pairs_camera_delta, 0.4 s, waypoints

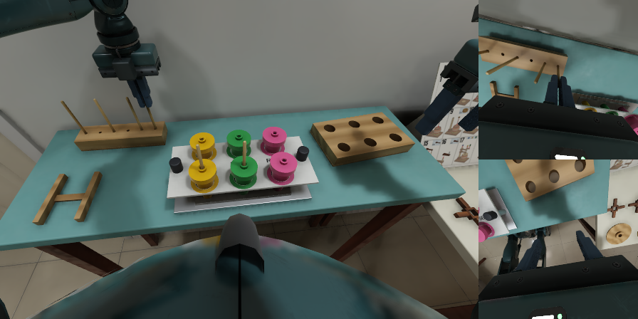R 334 -57 337, 0 65 76, 99 -9 8, 68. L -224 -139 502, 0 64 77, 100 -7 6, 5. Base. Head 0 50. Camera 419, 0 -64 -77

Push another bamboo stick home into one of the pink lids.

R: position x=+0 y=+0 z=+0 rotation rx=-0.2 ry=+0.1 rz=-0.1 | L: position x=+0 y=-9 z=-11 rotation rx=+0.0 ry=-0.3 rz=-0.4 grip=-4
